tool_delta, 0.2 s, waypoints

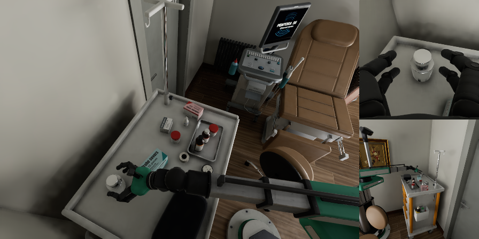R -205 648 180, -88 47 10, 11 0 99, 78, tips 18 -48 147, 18 47 147, -18 47 147, -18 -47 147. Camera 1819, 3 80 60, 100 -4 0

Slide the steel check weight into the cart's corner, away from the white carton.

R490504524500490500501t500501500i500501500m500501500r500499500
